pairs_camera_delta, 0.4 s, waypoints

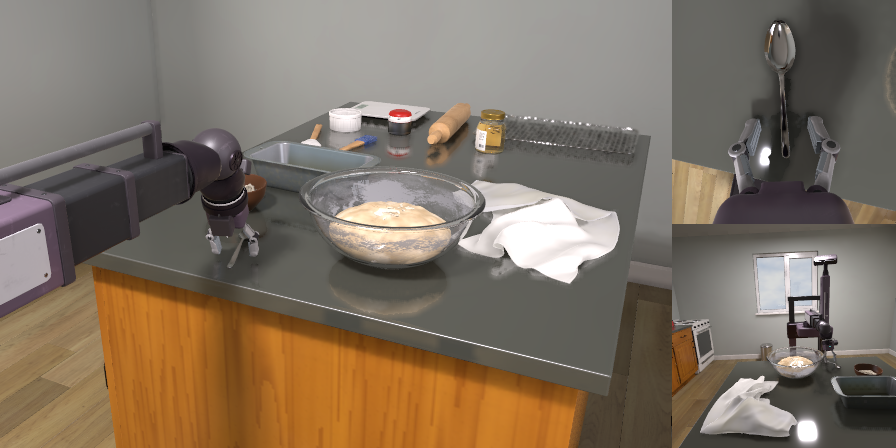R -163 41 1112, 4 72 70, 99 6 -12, 49. Camera 1393, 1 -92 -38

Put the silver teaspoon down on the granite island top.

position x=+0 y=-38 z=-16 rotation rx=+0.5 ry=+0.0 rz=+0.0
